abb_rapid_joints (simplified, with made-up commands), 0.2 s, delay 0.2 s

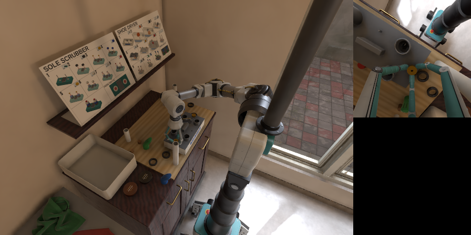R joints 54 41 -61 117 -115 106 155, 394 -117 94, 1 -3 -100, 0 100 -3, 23, tips 0 -19 199, 17 8 199, -15 8 198. Torso joints 494. Base. Camera 44 551 1019, 33 -64 -69, -89 -46 0
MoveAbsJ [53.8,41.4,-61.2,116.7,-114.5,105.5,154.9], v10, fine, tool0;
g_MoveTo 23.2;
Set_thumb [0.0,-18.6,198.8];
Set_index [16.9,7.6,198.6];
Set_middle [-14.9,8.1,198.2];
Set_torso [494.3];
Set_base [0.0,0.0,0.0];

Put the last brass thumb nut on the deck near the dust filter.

MoveAbsJ [53.2,41.3,-60.5,116.7,-114.9,105.8,159.2], v20, fine, tool0;
g_MoveTo 31.1;
Set_thumb [0.0,-22.2,198.6];
Set_index [21.2,10.4,198.9];
Set_middle [-18.1,10.8,198.5];
Set_base [0.0,-0.1,0.0];
